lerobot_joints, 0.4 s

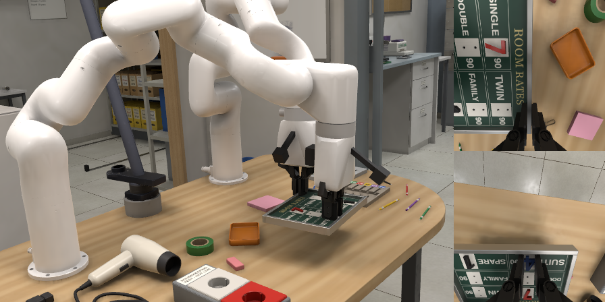R joints 68 42 -51 92 36 66 10, 566 -33 118, -5 0 -100, -2 -100 0, 16. L joints 6 7 27 130 2 40 -60, 445 67 117, 0 -10 -100, -100 2 -1, 7. Camera 937 -922 490, -55 79 -25, 83 56 -6
{"right_j1.pos": 68.3, "right_j2.pos": 41.8, "right_j3.pos": -50.6, "right_j4.pos": 91.7, "right_j5.pos": 35.8, "right_j6.pos": 66.5, "right_j7.pos": 9.7, "right_grip.pos": 18, "left_j1.pos": 6.3, "left_j2.pos": 7.0, "left_j3.pos": 26.7, "left_j4.pos": 130.2, "left_j5.pos": 2.4, "left_j6.pos": 40.2, "left_j7.pos": -60.3, "left_grip.pos": 7}

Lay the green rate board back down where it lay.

{"right_j1.pos": 78.3, "right_j2.pos": 37.1, "right_j3.pos": -55.0, "right_j4.pos": 103.6, "right_j5.pos": 34.0, "right_j6.pos": 51.5, "right_j7.pos": 11.3, "right_grip.pos": 0, "left_j1.pos": 6.4, "left_j2.pos": 7.1, "left_j3.pos": 26.6, "left_j4.pos": 130.1, "left_j5.pos": 2.0, "left_j6.pos": 40.4, "left_j7.pos": -59.7, "left_grip.pos": 0}
